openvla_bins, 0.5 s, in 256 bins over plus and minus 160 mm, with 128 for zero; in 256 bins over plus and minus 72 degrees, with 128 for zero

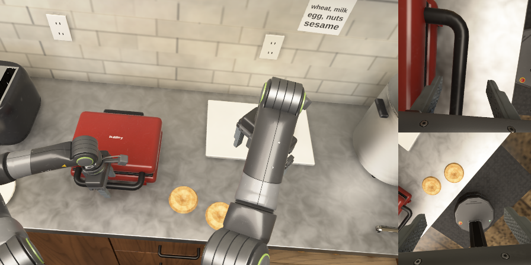R 132 60 794, -8 58 81, 67 63 -39, 110. L -285 165 1112, 10 56 82, -5 83 -56, 62. Camera 1137, 8 -58 -81

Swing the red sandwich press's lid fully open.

128 128 128 128 128 128 255 132 140 158 128 128 128 103
